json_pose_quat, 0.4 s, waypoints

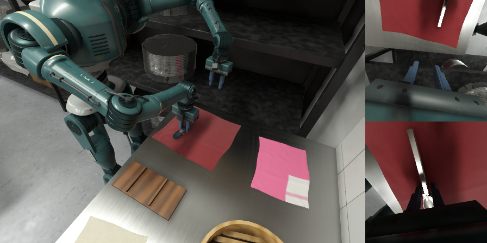R 406 44 873, 1 0 -100, 98 -18 1, 25. L 468 259 1000, 0 1 -100, -98 18 0, 39. Base. Camera 646 -554 1522, -28 67 -69, 91 41 3
{"right": {"position": [0.406, 0.044, 0.873], "rotation": [0.003, 0.767, 0.641, 0.003], "gripper": 0.025}, "left": {"position": [0.468, 0.259, 1.000], "rotation": [0.002, -0.641, 0.768, 0.003], "gripper": 0.039}, "base": [0.000, 0.000, 0.000]}

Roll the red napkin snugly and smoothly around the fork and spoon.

{"right": {"position": [0.388, 0.029, 0.895], "rotation": [0.003, 0.767, 0.642, 0.003], "gripper": 0.039}, "left": {"position": [0.424, 0.237, 0.958]}}
